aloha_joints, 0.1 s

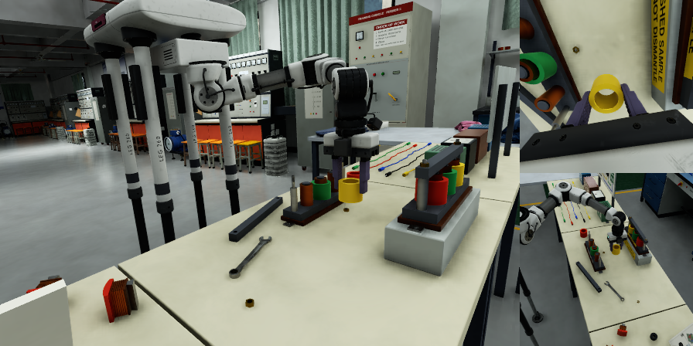R joints -49 100 99 100 82 79 39, 757 -7 101, 1 0 -100, 100 1 1, 52. Torso joints 627. Base. Camera 1083 -609 312, -70 67 -25, 71 70 -7
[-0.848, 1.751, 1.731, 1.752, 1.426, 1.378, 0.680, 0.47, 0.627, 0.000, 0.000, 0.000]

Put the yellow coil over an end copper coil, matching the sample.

[-1.000, 1.792, 1.692, 1.886, 1.396, 1.389, 0.701, 0.38, 0.627, 0.000, 0.000, 0.000]
